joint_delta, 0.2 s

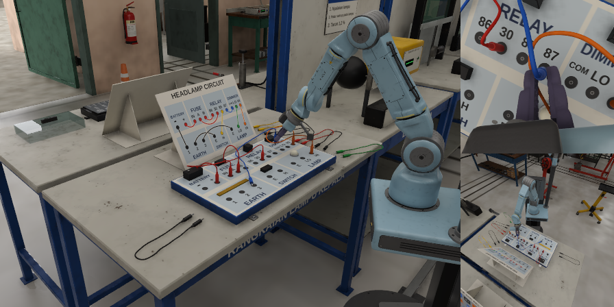R joints 11 27 -16 125 89 29 -129, 537 -150 69, 57 8 -82, 14 -99 -1, 10. Torso joints 515. Base. Camera 335 1231 666, 24 -87 -43, -96 -27 0

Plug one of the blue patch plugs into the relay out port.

R499518500506550507447490 B500500500
